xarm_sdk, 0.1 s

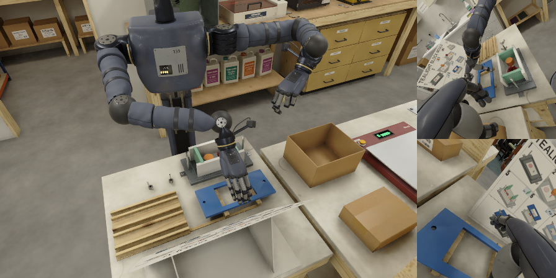R 574 161 69, 0 0 -100, 98 20 0, 96, tips 15 -27 115, 21 120 115, 4 120 117, -12 121 113, -28 117 93. L 389 371 224, 0 0 -100, -51 86 0, 37, tips 15 -21 125, 23 -73 125, 6 -73 125, -10 -40 66, -22 -39 60. Base. Camera 1110 -3 774, -74 10 -67, 17 98 -4
right.set_servo_cartesian([574.5, 160.8, 68.7, 179.9, 0.2, 101.4])
right.set_gripper_position(850)
right.move_thumb(15.2, -26.6, 115.2)
right.move_index(21.0, 120.0, 115.5)
right.move_middle(4.2, 120.1, 116.9)
right.move_ring(-12.5, 120.9, 112.9)
right.move_little(-28.4, 116.8, 92.6)
left.set_servo_cartesian([388.8, 371.1, 224.2, -179.8, 0.2, -149.6])
left.set_gripper_position(328)
left.move_thumb(14.9, -20.6, 124.5)
left.move_index(23.2, -72.6, 125.5)
left.move_middle(5.9, -72.7, 125.4)
left.move_ring(-9.8, -40.4, 65.7)
left.move_little(-21.6, -39.2, 59.5)
base.move(0.0, 0.0, 0.0)

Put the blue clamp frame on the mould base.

right.set_servo_cartesian([574.8, 161.1, 64.0, 179.9, 0.2, 101.3])
right.move_thumb(15.2, -22.1, 117.2)
right.move_index(21.0, 114.5, 119.0)
right.move_middle(4.2, 115.6, 120.4)
right.move_ring(-12.5, 116.4, 116.4)
right.move_little(-28.4, 112.3, 96.1)
left.set_servo_cartesian([388.9, 371.1, 224.1, -179.8, 0.2, -149.6])
left.set_gripper_position(326)
left.move_thumb(15.1, -21.1, 124.5)
left.move_index(22.9, -72.5, 125.5)
left.move_middle(5.9, -72.8, 125.4)
left.move_ring(-9.9, -40.6, 65.4)
left.move_little(-21.4, -39.3, 59.6)
